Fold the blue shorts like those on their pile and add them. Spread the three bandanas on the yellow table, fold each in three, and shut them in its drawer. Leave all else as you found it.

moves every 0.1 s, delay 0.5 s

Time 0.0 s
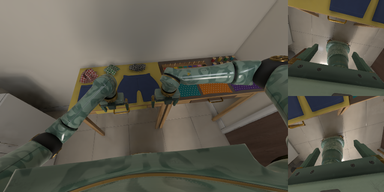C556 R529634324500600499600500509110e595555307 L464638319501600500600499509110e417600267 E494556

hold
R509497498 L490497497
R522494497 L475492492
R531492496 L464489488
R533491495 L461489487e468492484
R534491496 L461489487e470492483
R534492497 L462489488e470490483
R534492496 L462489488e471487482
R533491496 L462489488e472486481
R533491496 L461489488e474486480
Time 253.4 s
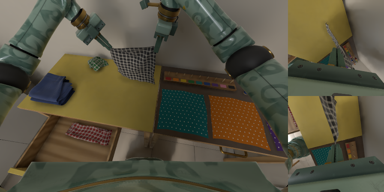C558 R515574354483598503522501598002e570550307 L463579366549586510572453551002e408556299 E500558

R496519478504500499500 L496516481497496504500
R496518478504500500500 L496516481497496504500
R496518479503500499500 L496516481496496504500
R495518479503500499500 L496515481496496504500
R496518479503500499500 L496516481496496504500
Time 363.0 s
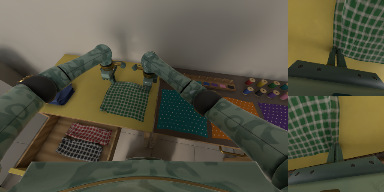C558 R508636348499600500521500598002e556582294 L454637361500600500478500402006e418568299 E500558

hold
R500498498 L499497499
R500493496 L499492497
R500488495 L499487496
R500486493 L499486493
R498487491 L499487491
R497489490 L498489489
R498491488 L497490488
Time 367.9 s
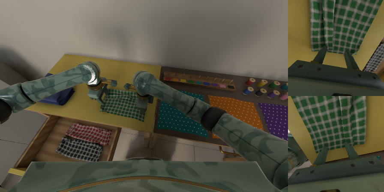C558 R501634315500600500521500598056e565593283 L447634328501600500478500402056e390569282 E500558

R499493494 L499492494
hold
R500499499
hold
hold
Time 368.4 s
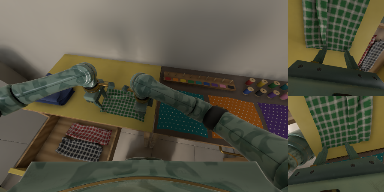C558 R500630309500600500521500598056e566592285 L445630322501600500479500402056e387566279 E500558

R501500511 L504499509
R501500523e493499502 L508499519
R502500533e490498503 L512500527
R503500538e489495505 L513500531
R504499541e488492507 L513499534
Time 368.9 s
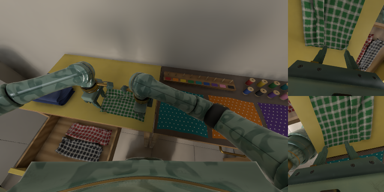C558 R500628308500600500521500598056e566591286 L445628321501600500479500402056e386565279 E500558

R505500542 L512500534
R505501538 L510500532
R505501533 L508502528
R505505525 L505506522
R504510518 L503510515
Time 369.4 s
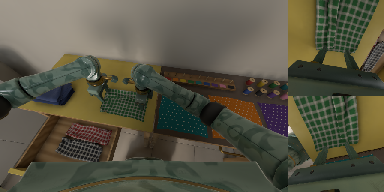C558 R500628320500600499521501598056e563590287 L449628331501600500479500402056e393566285 E500558

R502511509 L502511507
R500510503 L501510502
R500509499 L500509500
R500508499 L499508499
R500505498 L499505498
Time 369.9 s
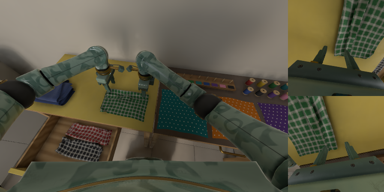C558 R503630339500600499521501598056e557584292 L454630347500600500478500402056e405567294 E500558

R499501496 L499501496
R499499495 L499499495
R499499496 L499499495
R499498496 L500498496
R499496495 L500496496
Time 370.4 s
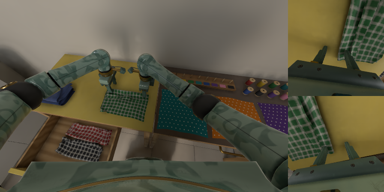C558 R504635341500600500521500598056e556585291 L455635349500600500478500402056e408570294 E500558

R500495495 L499494496
R500495496 L499494496
R499495496 L499495495
R499496495 L499496495
R499496495 L499496495
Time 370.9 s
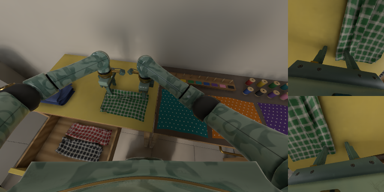C558 R503635340500600500521500598056e556586291 L454636347500600500479500402056e406570293 E500558

R499496495 L499496495
R499497494 L499497494
R499499492 L499499492
R498499491 L499499491
R498499491 L498499491
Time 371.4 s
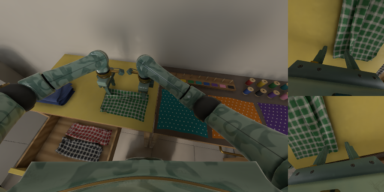C558 R503633338500600500521500598056e557586290 L454633345500600500479500402056e404569292 E500558

R498500489 L497500489
R497502486 L497502486
R497502485 L497502485
R497501486 L497501485
R498496489 L498496489
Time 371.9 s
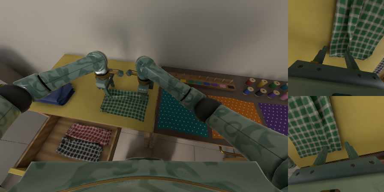C558 R502632334500600500521500598056e558587289 L453632341500600500479500402056e401569291 E500558

R499491491 L498491492
R499487493e500499501 L499487494
R499488494 L499488494
R499493496 L500493496
R499497499
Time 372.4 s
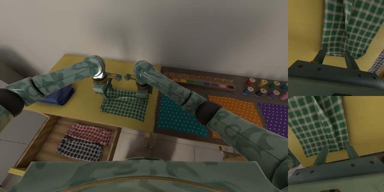C558 R501633328500600500521500598056e560590287 L452633335501600500479501402056e397569287 E500558

R500499500 L500499500
hold
L500499500
hold
hold
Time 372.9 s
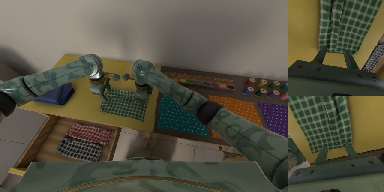C558 R500628324500600500521500598056e560590288 L451628331501600500479500402056e394567286 E500558

L501499500
hold
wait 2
R492500502501500501500 L501501500500500499500
R484502504501500503500 L501502501499500497500
R476503506501500506500 L501504501499500495500
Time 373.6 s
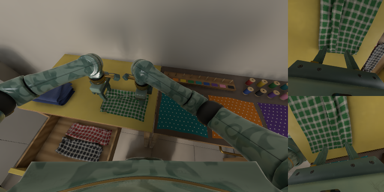C558 R500628324500600500521500598056e560589288 L451628331501600500479500402056e394566286 E500558

R471503508502500507500 L502505501499500493500
R469503509502500507500 L503505501499500492500
R470503508502500507500 L502504502499500493500
R474502507502500507500 L502503501499500494500
R480502506502500506500 L502503501499500495500
R489505503 L501506500
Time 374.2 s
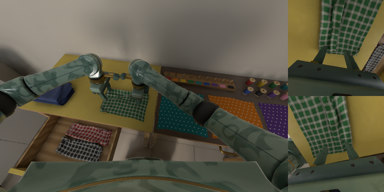C558 R495628325497600501521500598056e556589287 L451628332503600499479500402056e394567286 E500558

R497508501 L501509499
R500510500 L501510499
R500510499 L500509499
R500506497 L499506498
R499502495 L499502496
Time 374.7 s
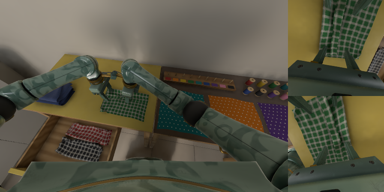C558 R479630330484599503521500598056e547588287 L453631333516599497478500402056e393570283 E500558

R499499494 L499499495
R500499494 L499499495
R500500494 L499500495
R499500495 L500499495
R499498495 L500498496
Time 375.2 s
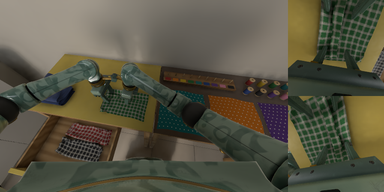C558 R478635330483598504521500598056e546589286 L453636332517598496479500402056e393572282 E500558

R499497495 L499497497
R499496496 L499496497
R499496497 L499496497
R499497496 L499497496
R499498496 L500497496
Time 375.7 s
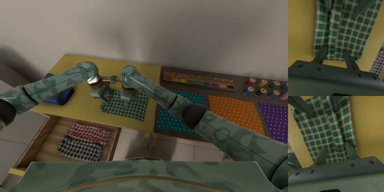C558 R478635327483598504521500598056e547590285 L452636330517598497479500402056e392572281 E500558

R500498495 L500497496
R500498495 L500497496
R499499495 L499498496
R499499495 L499499495
R499499495 L499499494
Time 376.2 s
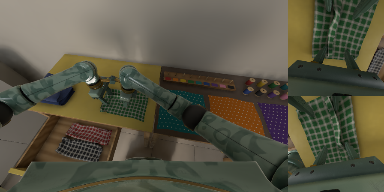C558 R477633325483598504521500598056e547591284 L452634328517598497479500402056e390571280 E500558

R499500495 L499499494
R499501495 L499500494
R499501496 L499501493
R500501496 L499501493
R499502496 L498502493
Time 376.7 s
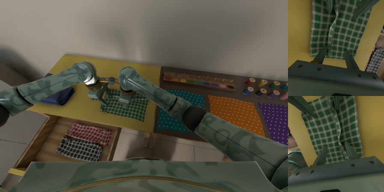C558 R477633323483598504521500598056e547592284 L452633327517598497479500402056e389570279 E500558

L498502492
R500500499 L499501492
L499501492
L499500492
L498496493
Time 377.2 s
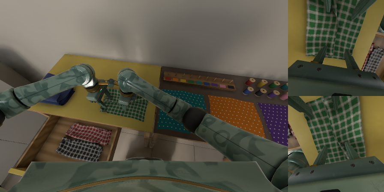C558 R476633320483598504521500598056e547593283 L451633323517598497479500402056e387570277 E500558

L499492494
L499489494
L499489494
L499493496
L500497499
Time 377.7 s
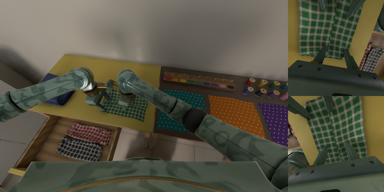C558 R476634320483598504521500598056e547593282 L450634319517598497478500402056e385570275 E500558

hold
hold
R503494498499500499500 L500499499500500501497
R507489495499500497500 L499498498500500502493
R511488493499500496500 L498498498501500504500
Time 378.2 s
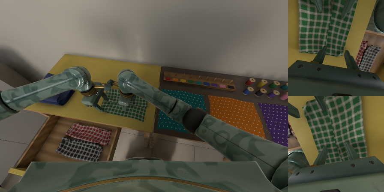C558 R476634320483598504521500598056e547593282 L449630316517598497479500402056e383568274 E500558

R514490490499500496492 L497498497501500505494
R519493484499500496500e512506496 L497498497501500505500
R525498479499500495487 L497498497501500505493
R529500476499500495500 L497498498501500506500
R530500474499500495494 L497499498501500506496
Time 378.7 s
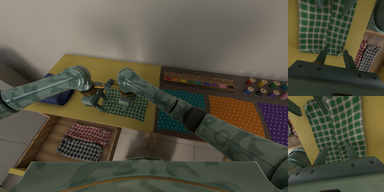C558 R478632319485599503521500598056e548592283 L449629316516599497479500402049e383567274 E500558

R527500476498500495500e527497505 L498500499501500505500
R521501481498500495497e523491511 L499502499501500504500
R513503489498500496500 L499506500
R506506495 L500510500500500501500
R502511498499500498500 L500511499
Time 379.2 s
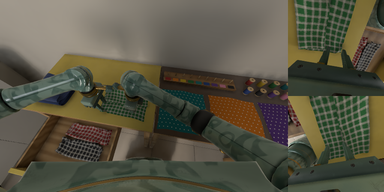C558 R489629310493600502521499598041e556595281 L447629315506600499479500402036e384566276 E500558

R501515499 L500510499
R500513499500500500500 L500509499
R500509500 L500508500
R500508500 L500507500
R500507500 L500507499
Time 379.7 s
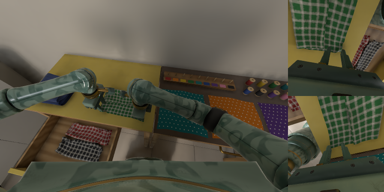C558 R498630302499600500521500598032e566594283 L447631315500600500479500402032e385567277 E500558

R500504499 L500505499
hold
hold
R500504500500500500496 L500503500500500500496
R501504501500500500490 L500503501500500500490
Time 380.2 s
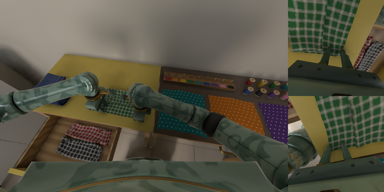C558 R498636302500600500521500598032e565597279 L447636315500600500479500402032e386570276 E500558

L500503502500500500496
R501504502 L500503502
R501504503 L500503502500500500497
R501504503500500499496 L500503503500500500492
R502504503 L501503503
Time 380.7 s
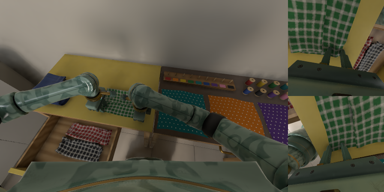C558 R498636303499600500521500598022e565597280 L447637315500600500479500402022e386570277 E500558

R502504503500500500497 L501503502500500500497
L500503502
R502504502501501500496 L500503502500500500497
R501504503 L500503503
R501504503500500499497 L500503502500500500497
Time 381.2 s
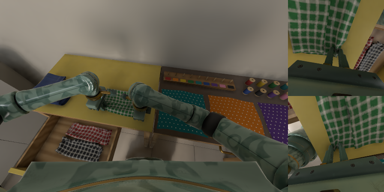C558 R498636303500600500521500598018e565597280 L447637316500600500478500402016e387570277 E500558

R502504503 L500503502
R502504502500500500497 L500503502
R502504503 L500503503
L500503503500500500495
R501504502500500499500 L500503502
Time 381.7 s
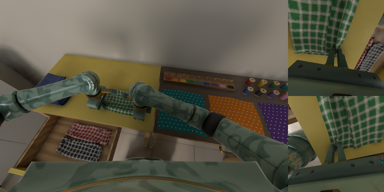C558 R498636305499600500522500598008e565597280 L447637317500600500478500402006e387570278 E500558

hold
hold
hold
hold
hold
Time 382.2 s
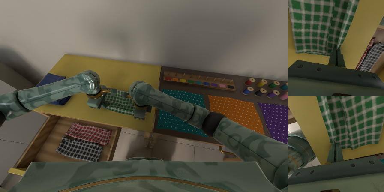C558 R499636305499600500522500598002e565596280 L447637318500600500478500402002e388570278 E500558

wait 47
R501499502 L500498502
R502493504 L500493503
R502488506e500495505 L501489504
R502486507 L501487505
R502486510 L502488507
R503488513 L502490510
R503491514 L502492511
R504492515 L502493512
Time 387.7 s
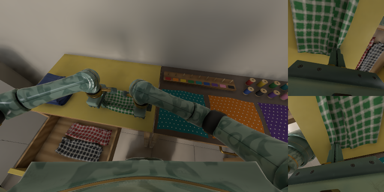C558 R499634306500600500522500598002e565595281 L448635318500600500478500402002e388570278 E500558

R504494517 L502494512
R504497517 L502496513
R504499516 L503499513501500500500
R504501516e496501500 L503501512
R503504515 L502503511
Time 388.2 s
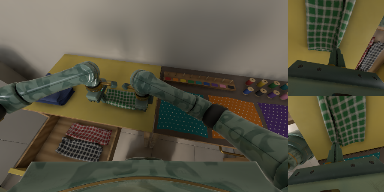C558 R500629312500600500521500598002e565591285 L448630323500600499478499402002e389567281 E500558

R503506513 L501505510
R503508511 L501506508
R503510509 L501508506
R502511506 L501509505
R501511503 L500510503
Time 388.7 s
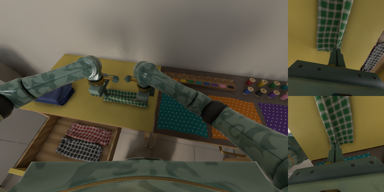C558 R502628321500600500521500598002e564589288 L450629330500600500478500402002e392567285 E500558

R500507501 L500506501
hold
R501502500
hold
hold
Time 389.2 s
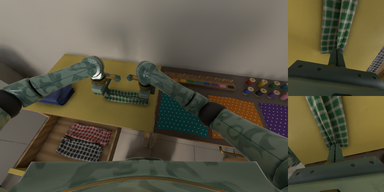C558 R504633327500600500522500598002e563590287 L451633334500600500478500402002e396569286 E500558

hold
L499500500
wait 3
R500497497 L499498498
R500492494 L499495496
R499489492 L499493495
R498488489 L498492493
R497491486 L498494491
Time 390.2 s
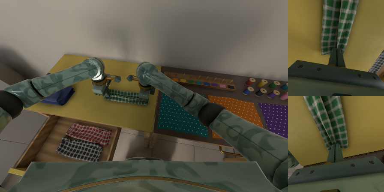C558 R504633327500600500521500598002e562591286 L450634334500600500478500402002e396570286 E500558

R497496484e501503497 L498495490
R497499482e501504495 L498497490
R497499482e502503496 L498498490
R497499484 L498499491
R498500487 L498499492
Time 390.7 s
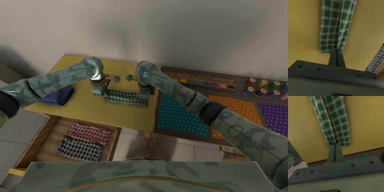C558 R503629324500600500521500598002e563590287 L450631332500600500478500402002e394568285 E500558

R499500493
hold
hold
R501498502 L501500502
R501496505 L501499504
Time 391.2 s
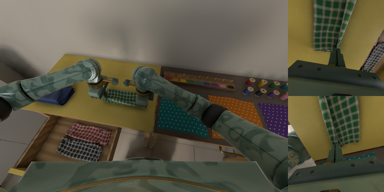C558 R501628315500600500522500598002e565591285 L449630327500600500478500402002e391568283 E500558

R502495509 L501499507
R503496512 L501499508
R503499514 L502500509
R504502515 L502500509
R504504515 L501501508
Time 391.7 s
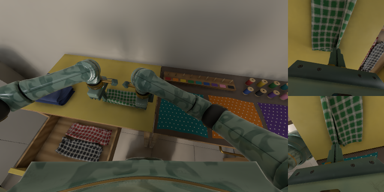C558 R501628314500600500521500598002e565591285 L449630326500600500478500402002e391568283 E500558

R503507513 L501502507
R503509511 L501505505
R503510508e495505495 L501507504
R502509505 L501507503
R501508503 L500505502
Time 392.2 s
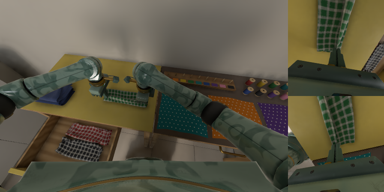C558 R502627321500600500521500598002e564590287 L450630331500600500478500402002e393568285 E500558

hold
hold
R500500499
hold
R500500500500500500513 L500500500500500500513
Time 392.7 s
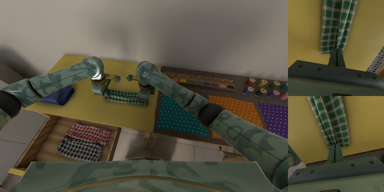C558 R503632326500600500521500598002e562591286 L450633334500600500478500402002e396569286 E500558

R501497501 L500498501
R501495502500500500516 L501495502500500500515
R501494503 L501493503
R501494503500500500516 L501494503500500500517
R501495504 L501496504
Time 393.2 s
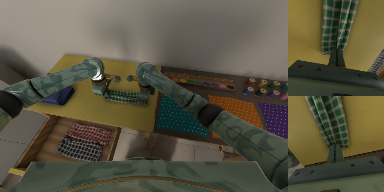C558 R503633327500600500521500598002e562591286 L450634334500600500478500402002e396570286 E500558

R501497505500500500517 L501497505500500500517
R501499506 L501498505
R501499506500500500517 L501499504500500500516
R501498506 L501499505
R501499505 L501499505
